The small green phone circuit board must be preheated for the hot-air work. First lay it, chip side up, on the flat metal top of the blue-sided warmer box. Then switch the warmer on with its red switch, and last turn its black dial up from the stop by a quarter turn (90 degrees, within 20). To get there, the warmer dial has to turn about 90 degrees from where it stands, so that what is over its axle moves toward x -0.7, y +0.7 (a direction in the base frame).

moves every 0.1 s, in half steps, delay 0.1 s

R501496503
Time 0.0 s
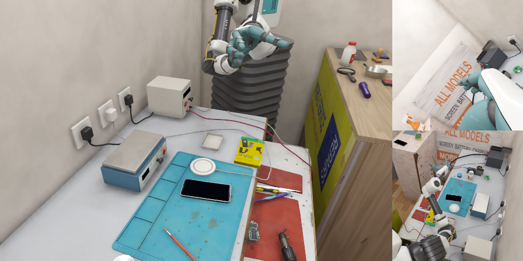C533 R539539395538506408408500462096t515488623i521606624m504606625r487607622l472604602e523586508

Rt507504501i500503499m500501500
Rt537527501i501509496m500509499r500504499
Rt558557487i503525486m500522495r499513495l497504497
Rt549581466i505530479m500538483r497528485l494509493
Rt509586453i504527478m500535479r496530480l490516486
Rt486560464r496521484l491516485
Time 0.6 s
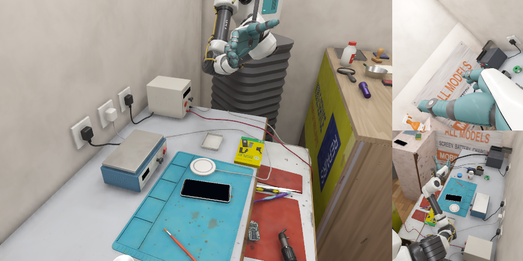C533 R539539395538506408408500461073t574541611i524627613m504631619r486622616l469607601e523586508

Rt481531481i501505495l495508492
Rt488510494i501502497m501500500r499502498l498502497
Rt493498505i502494505m501470520r501488510l499498501
Rt492489514i502484512m501415515r504440521l502474513
Rt485482517i503482513m501395472r507402491l511434504
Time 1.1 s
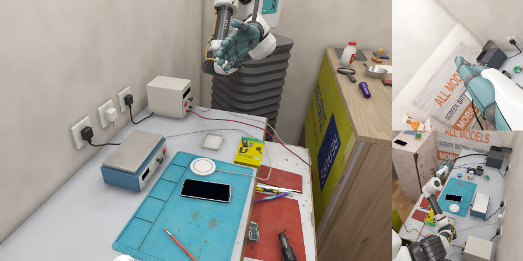C533 R539539395538506408408500462018t557600579i527633608m505632618r483634608l462616593e523586508

Rt479482512i502481510m501426443r506415449l516424471
Ri501489504r504459440l511452450
Rt490494502i500494501l507486463
Rt497498500i500497500m500500493l502501484
Rt499498501i500501499m500501495l501500497
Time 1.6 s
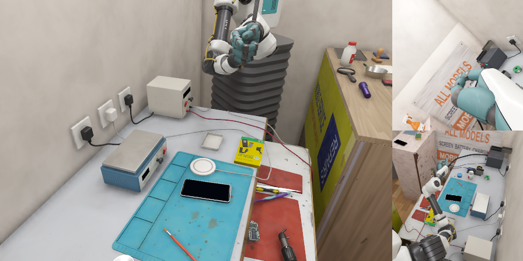C533 R539539395538506408408500462000t533580594i529608622m506539569r490537560l478537558e523586508

R511512498506500507500t500498500r500501499l501500498
R524534492513502516500l500501498
R539554487524502526500l500501499
R549564484534500534500l500500499
R553562486541498539500
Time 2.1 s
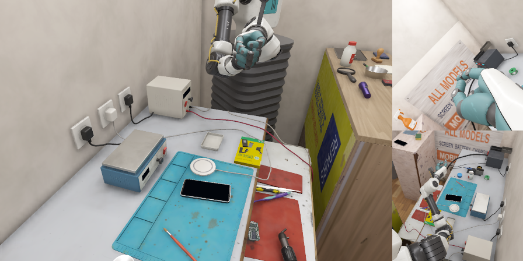C533 R542545394537516408408495462000t533578594i529610621m506540564r490538559l478538555e529587508

R552554488542496542500
R548542493542494542500
R543530493542490542500
R536520495543488540500
R532512495543486540500
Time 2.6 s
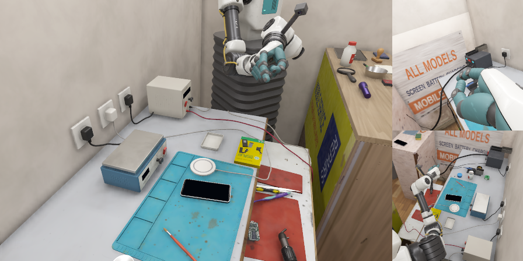C533 R555560391526560424415477452000t533578594i529610621m506540564r490538559l478537554e548583502

R527506496541486539500
R525500497541484539500
R520496497541482537500
R516492498543480538500
R512492496543480538500
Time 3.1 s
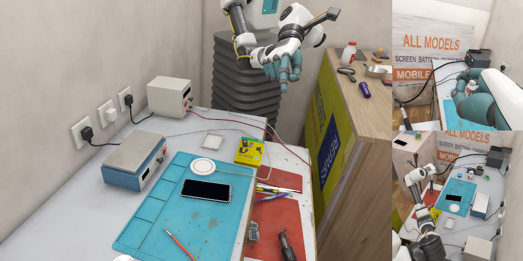C533 R560563391510588453431472433000t533578594i529610621m506540564r490538559l478537554e557572494

R511490498543480538500
R511492498542480535500
R511490500542480535500
R509492499542480535500
R510494502542480535500
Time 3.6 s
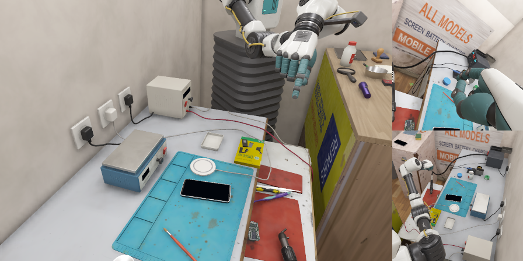C533 R561563391489598483450480416000t533578594i529610621m506540564r490538559l478537554e563560488

R512498502540480535500
R515500506540480535500
R514500508536480533500
R511500511530482529500
R507500509519488518500
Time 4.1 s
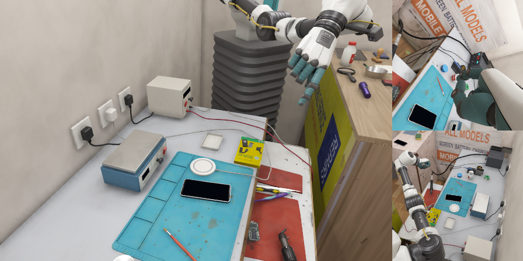C533 R563563392460591512468499405000t533578594i529610621m506540564r490538559l478537554e570542483

R504498506509494510500
hold
hold
R500496504
hold
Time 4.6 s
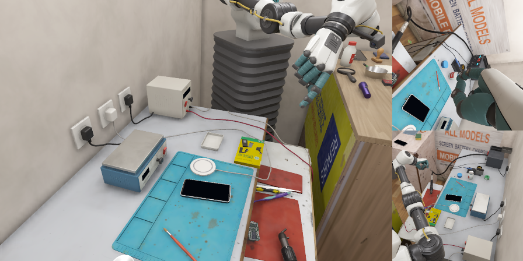C533 R563563393452586518473505404000t533578594i529610621m506540564r490538559l478537554e572537482

hold
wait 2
R500494504
R502494507
hold
hold
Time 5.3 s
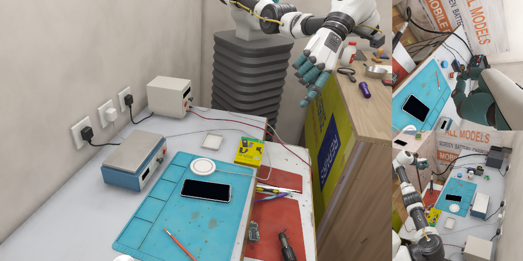C533 R563562393452586517473504404000t533578594i529610621m506540564r490538559l478537554e572538483

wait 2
R501500503
R501508503e497512497
R500518504e497526497
R500532504e497542497
R501536503e498548495
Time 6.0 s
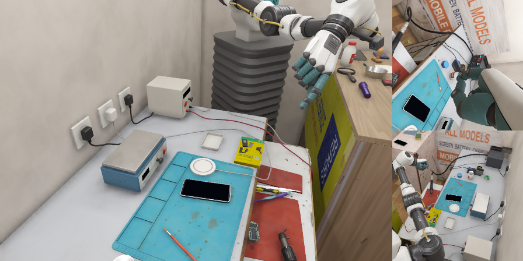C533 R563566393452586518473505404000t533578594i529610621m506540564r490538559l478537554e572542482

R501546503e498558495
R500556504e498566495
R501552503e498560495
R501546503e498556495
R500538504e500552494
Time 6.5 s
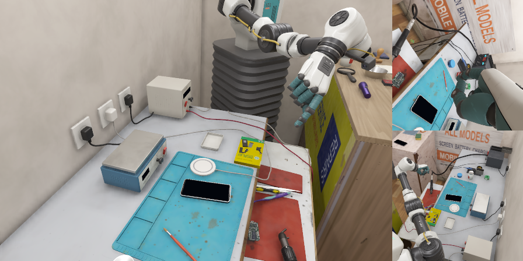C533 R564579393452586517473505404000t533578594i529610621m506540564r490538559l478537554e572557482

R500536504e498550493
R500536504e500550494
R501538503e500550494
R501538503e501552492
R501538503e501554492
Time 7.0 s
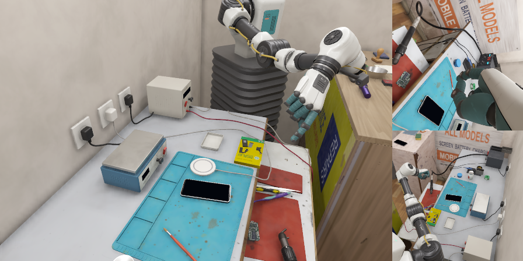C533 R564589393452586517473505404000t533578594i529610621m506540564r490538559l478537554e572571481

R500538504e501554492
R499536504e499552491
R499536502502500501500e499550491
R501540503e502556490
R503546503e502564490
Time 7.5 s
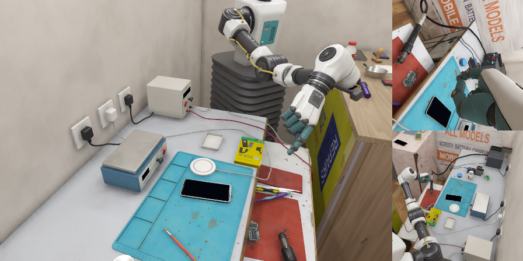C533 R563598393452586518473505404000t533578594i529610621m506540564r490538559l478537554e573581480

R501548503e501568492
R501544503e502566490
R499542504e502566490
R500544504e502566490
R500544504e502566490
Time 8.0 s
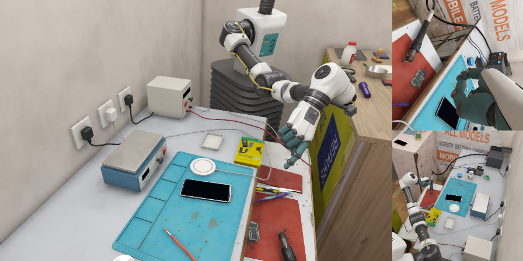C533 R564610393452586518473505404000t533578594i529610621m506540564r490538559l478537554e573598478

R501544503e502566490
R501542503e502566488
R501544503e502566488
R500538504e502564488
R500538504e503564486
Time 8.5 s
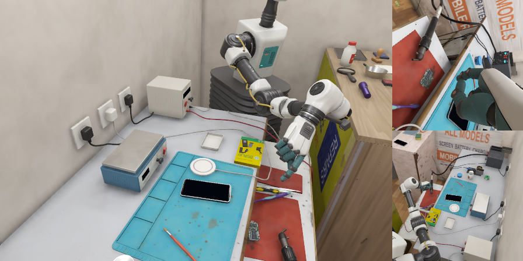C533 R564623393452586518473505404000t533578594i529610621m506540564r490538559l478537554e574617475

R499534504498500499500e504564484
R501528503e505558482
R501514503e503540486
Re502520490
R500492504
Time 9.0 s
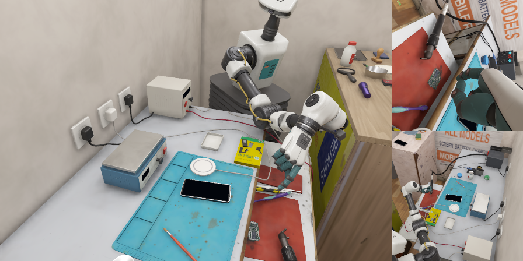C533 R564630393452586518473505404000t533578594i529610621m506540564r490538559l478537554e576629472

hold
hold
R499502502500500500500
hold
R500504500
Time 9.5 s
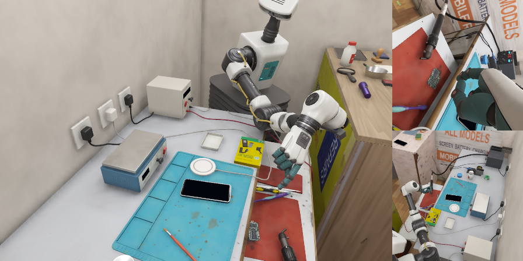C533 R563629393452586517473505404000t533578594i529610621m506540564r490538559l478537554e576629472

R492526488510498508500
R482552474522494515500
R473572464533492521500
R471574463533490519500
R473564470528492517500
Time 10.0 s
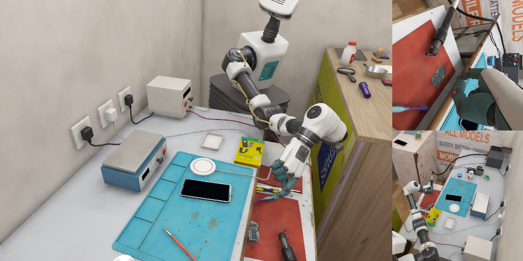C533 R559639388443577528476517404000t533578594i529610621m506540564r490538559l478537554e574624468

R476552478521494512500
R477544482515496510500
R471542487512496509500
R463544490509496505500
R464540495
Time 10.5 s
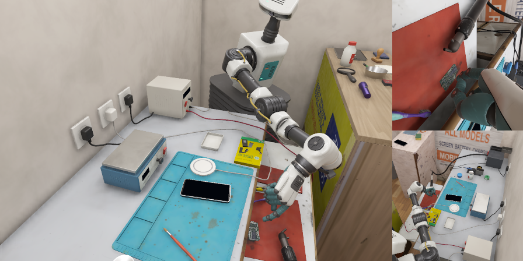C533 R552652383434566537477530407000t533578594i529610621m506540564r490538559l478537554e573612464

R477522500502498501500
hold
hold
hold
R499498508
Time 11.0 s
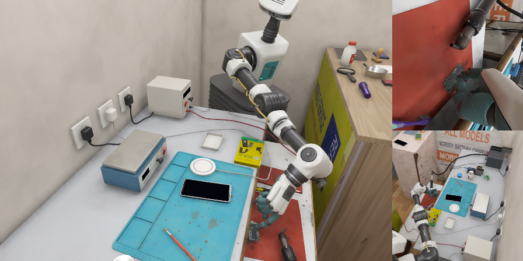C533 R549656381434565538478531408000t533578594i529610621m506540564r490538559l478537554e571610463

hold
R496502509
R491510512
R487518517
R488518515
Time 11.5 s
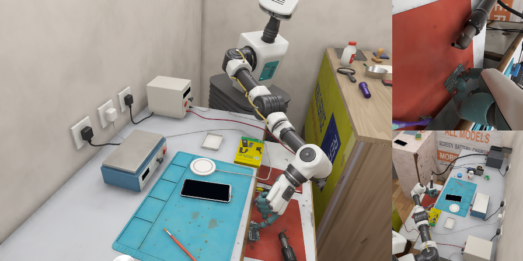C533 R548658382434565538478531408000t533578594i529610621m506540564r490538559l478537554e570617465

R501512515
R517510522
R533508532i503499501
R544504536i503498501
R546504537i507496502
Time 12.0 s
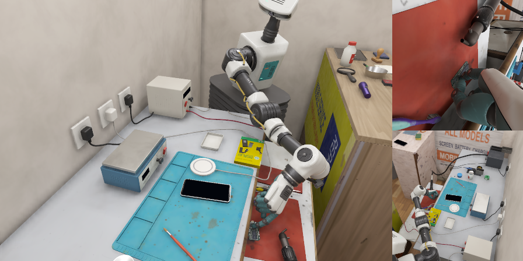C533 R549660385434565536478529407000t533578594i524613620m506540564r490538559l478537554e570623467

R546502537506500500500
R546502537i508495502
R547504535i509495502
R548504536i509495502
R548504536i507494502
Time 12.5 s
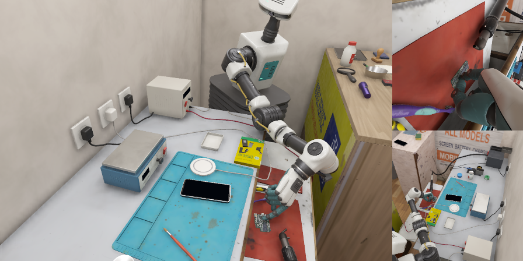C533 R559659392433565537477529407000t533578594i525613621m506540564r490538559l478537554e575630472

R548504536507498498500i508493502
R547504535
R540502530i508494501
R526494521i509495501
R513480511i509495501
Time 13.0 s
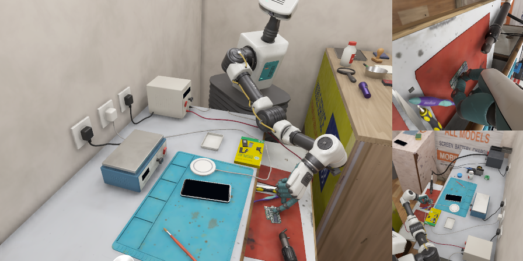C533 R569659399433564537477530407000t533578594i526610621m506540564r490538559l478537554e581633476

R504456506i509495501
R502448505
R501458503i498502500
Ri495504499
R499494502i494504499
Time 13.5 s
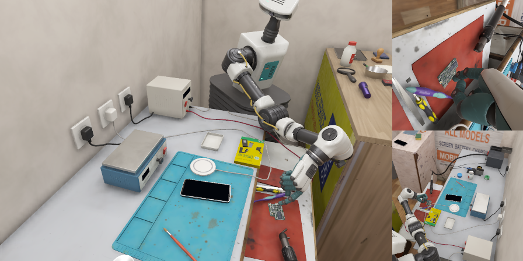C533 R571652400433564538478532408000t533578594i534607622m506540564r490538559l478537554e582631475

hold
Ri498501500
Rt499495507i497500501
Rt497479520i493499501m500501503r500500501
Rt491444532i490497502m500501505r500500502l501501501
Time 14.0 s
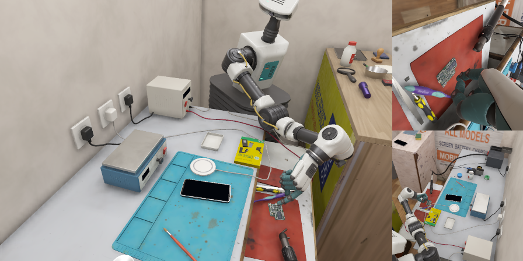C533 R570652400433564539478532408000t532572603i526609622m506540565r490538559l478537554e582631475

Rt485423523i492496502m500503508r500501505l501501503
Rt486435508i493497501m501502507
Rt491462497m501502505l500501504
Rt496483496m500501502r500500502
Rr500501502
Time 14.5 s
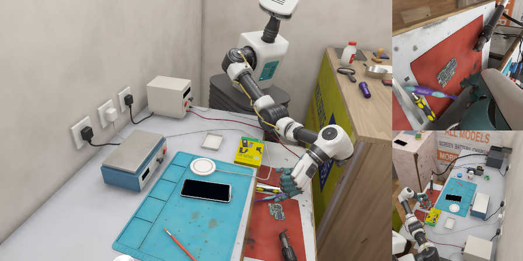C533 R570652400433564539478532408069t516491624i516606624m506543574r490539564l478539559e582631475

R501496503501500498500t499505500i499495501r500501502
R501490498503490493500t499512501i499488502
R503482493504478484500t500513500i500487501
R502478488504468478500t500511497i500487495
R503476486505466476500t500511490i500489489
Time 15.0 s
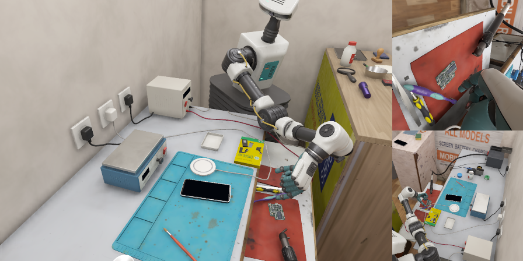C533 R571650398435569532492536407048t515503624i515590624m506543574r490540566l478539560e580632475

R503476486506466474500t501512485i501489485
R505476487506466474500t501513495i500494501m500500499r500500499l501500499
R504478489505466476500t500499499i500499497m500500501r500501500l501500500
R504480491507466477500t500502494i500498496m500500501
R502482490507466477500t500499493i501499491r500500501
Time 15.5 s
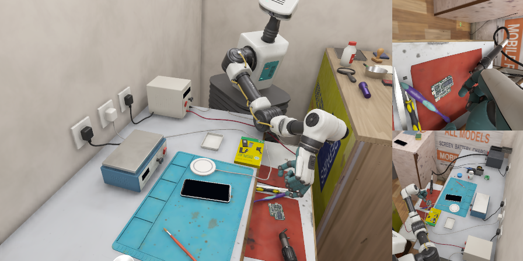C533 R572646394443580519526539412031t516515613i515579613m506543575r490540566l479539559e576632473

R500484489507466477500
R502488490504466478500t500499498
R501490492504466478500i500500499
R500494494506468479500
R498496493506468479500
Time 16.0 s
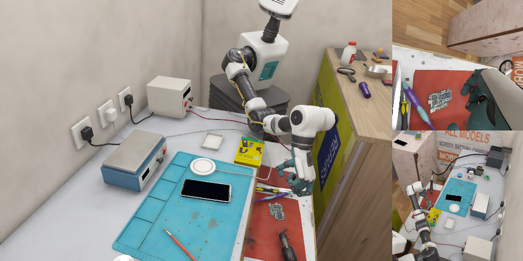C533 R572644391453588509553536424030t516516607i516578608m506544575r490540566l479539560e570631470

R497500492506466479500
R497500492504466478500
R497504492504466478500
R496504494504468478500
R496506494506468479500
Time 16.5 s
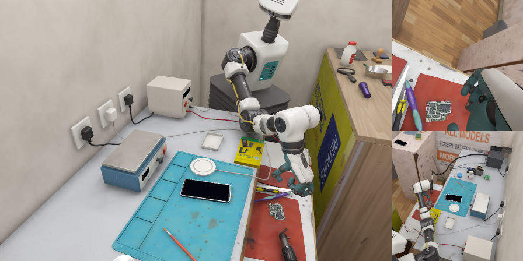C533 R572646388469595502580527446030t516516607i516578608m506544575r490540566l479539560e559630467

R496506494504468478500
R497508492504466478500
R494510493504466478500
R491510495504466478500
R491514495504466478500
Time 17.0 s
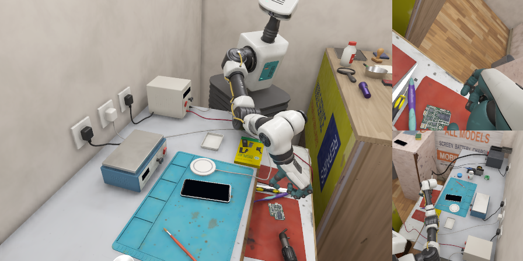C533 R572648386484599500594515469030t516516607i516578608m506544575r490540566l479539560e552626465

R489524496503470480500
R485536499503474482500
R484546502501484487500
R485548505498492493500
R486552508499498497500
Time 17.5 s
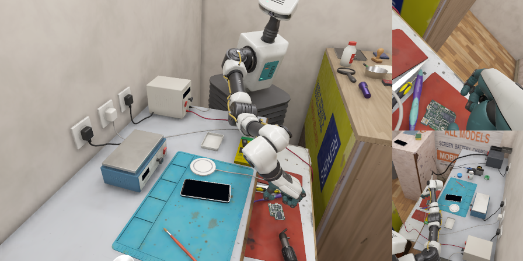C533 R569658385499600500599501490030t516516607i516578608m506544575r490540566l479539560e546621462

R486550508
R489532506
R495512507
hold
hold
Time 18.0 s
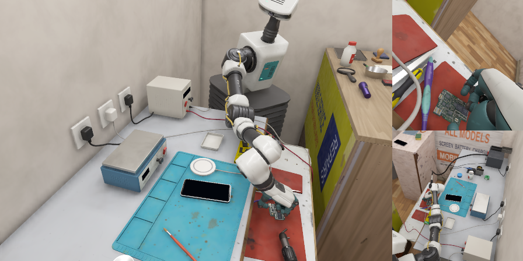C533 R567666385500600500599500490030t516516607i516578608m506544575r490540566l479539560e545624464

hold
hold
hold
R500494504
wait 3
R504504506
R509512505
R509520505
R505520504
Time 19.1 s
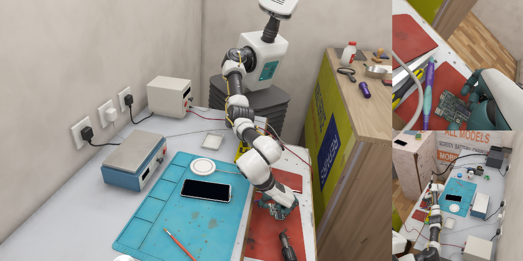C533 R567667385499600500599501490030t516516607i516578608m506544575r490540566l479539560e545625464

hold
R500502506
R500502506
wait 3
R500500504t500504500i500495501
Rt501505500
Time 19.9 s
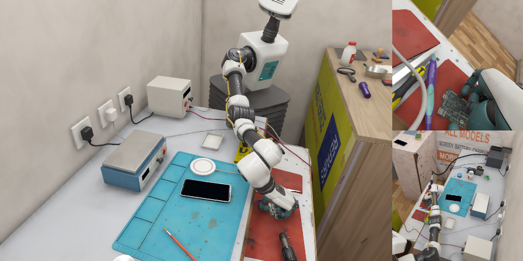C533 R568669385500600500599500490030t516516607i516578607m506544575r490540566l479539560e546625464

hold
R498500506500500500500t501504500i501495500
Ri501495500
Rt499498500i500499500
Rt499500499i500496499m500500498r500500498l500500499
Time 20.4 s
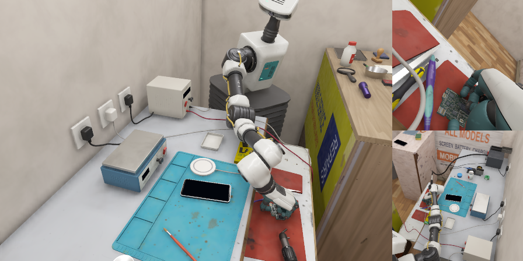C533 R568669385500600500599500490024t517521607i516576608m506544575r490540566l479539560e546625464

Rt500502499i501495499m500500497r500500497l500500497
R498498506m500500497r500500497l501500497
R498492506m500500497r500500497
R500484506t500503499m500500497r500500497l501501497
R500476506i500496499m500500497r500500497
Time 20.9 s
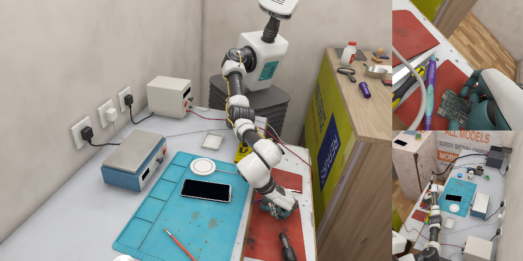C533 R568669385500600500599500490025t517519607i517574608m506544571r490540562l479539557e545625464

R502470507t500504499m500500497r500500497l500500498
R500464511m500500497r500501498l500501498
R498456516
R497448518m500500497r500501499
R497446520
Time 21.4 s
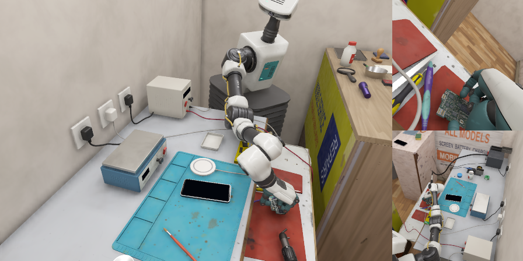C533 R568663386500600500599500490025t516519607i516574608m506544567r490541559l479540553e544626464

R499446519m500501499r499501499l500501499
R499448519
R499448519
R498448521
R498448521
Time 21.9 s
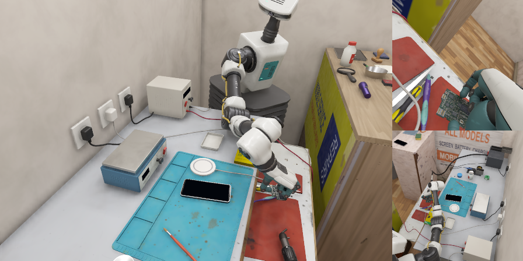C533 R567650391500600499599500490025t516519607i516574608m506545565r490542558l478542552e540627465

R499450519
R499466513
hold
hold
R501496503
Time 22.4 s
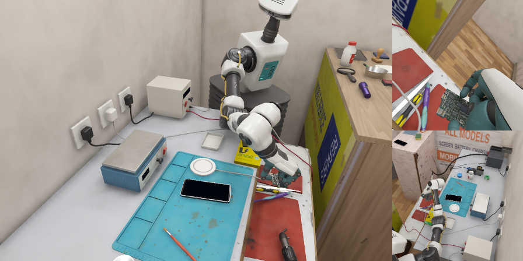C533 R567642393500600500599500490025t516519607i516574608m506545565r490542558l478542552e539626465

hold
R501490503
R501478503498500499500e501476503
R500460504e504454506
R500444504e505432508
R500438506e508424507
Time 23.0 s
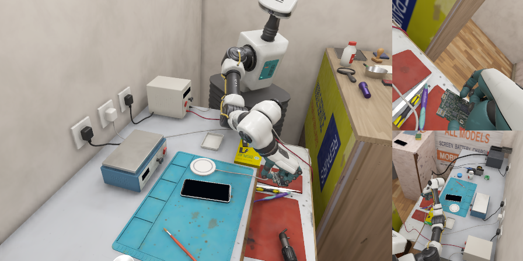C533 R567637393500600499599499490025t516519607i516574608m506545565r490542558l478542552e540619466

R500440504e510424506
R501444503e509426505
R501454503e508432507
R501454503498500499500e505432508
R501454503e505430508
